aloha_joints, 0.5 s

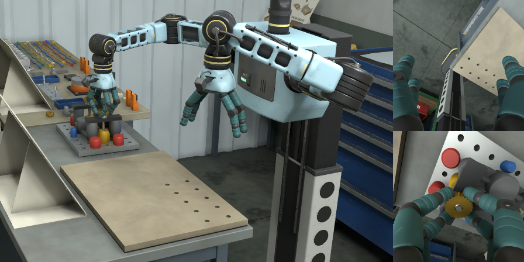R joints 68 82 -72 104 -94 87 -95, 429 -420 130, -1 0 -100, 45 -89 -1, 12, tips 19 -14 129, 19 14 130, -19 16 130, -19 -15 130. L joints 116 66 -91 103 106 -110 164, 434 316 334, 0 0 -100, 57 -82 0, 112, tips 19 66 131, 19 -66 131, -19 -66 131, -19 66 131. Torso joints 758. Base. Camera 1139 1526 831, -45 -82 -35, -88 46 5
[2.025, 1.155, -1.587, 1.793, 1.848, -1.913, 2.859, 1.00, 0.019, 0.066, 0.131, 0.019, -0.066, 0.131, -0.019, -0.066, 0.131, -0.019, 0.066, 0.131, 1.184, 1.431, -1.254, 1.809, -1.634, 1.521, -1.665, 0.10, 0.019, -0.014, 0.129, 0.019, 0.014, 0.130, -0.019, 0.016, 0.130, -0.019, -0.015, 0.130, 0.758, 0.000, 0.000, 0.000]

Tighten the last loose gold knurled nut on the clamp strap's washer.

[2.026, 1.157, -1.586, 1.795, 1.848, -1.914, 2.859, 1.00, 0.019, 0.066, 0.131, 0.019, -0.066, 0.131, -0.019, -0.066, 0.131, -0.019, 0.066, 0.131, 1.233, 1.443, -1.306, 1.822, -1.628, 1.507, -0.417, 0.00, 0.018, -0.003, 0.124, 0.019, -0.004, 0.121, -0.019, -0.005, 0.120, -0.019, 0.004, 0.121, 0.758, 0.000, 0.000, -0.001]
